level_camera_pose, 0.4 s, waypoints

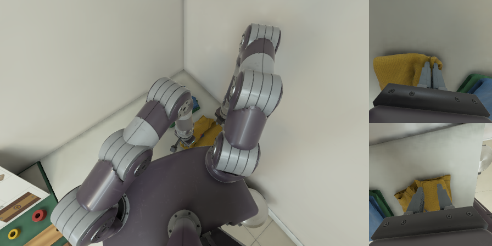R 196 813 373, 0 100 -2, 64 -1 -77, 35. L 2 841 285, 1 100 1, -71 0 71, 7. Base. Camera 873, 0 90 43, 100 0 0
R549703343500600498564499423035 L501710321501600501429500571007 B500500500

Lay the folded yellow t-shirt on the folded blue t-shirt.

R550712343500600499564499423032
